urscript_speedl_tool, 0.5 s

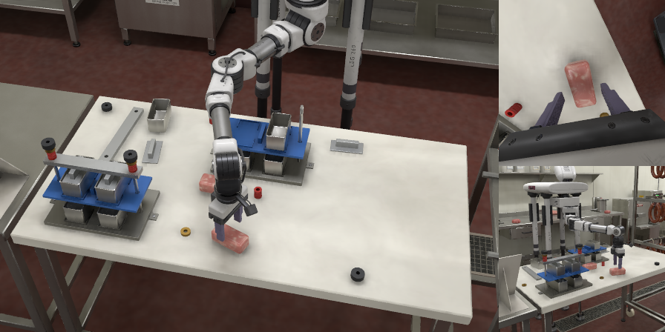R -65 1276 1097, -1 100 0, -56 -1 -83, 69. Base. Camera 2140, -1 69 72, 100 1 0

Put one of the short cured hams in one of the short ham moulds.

speedl(in_tool([0.002, 0.000, 0.041, 0.00, 0.00, 0.00]), a=5)
rq_move(96)
set_base([0.000, 0.000, 0.000])
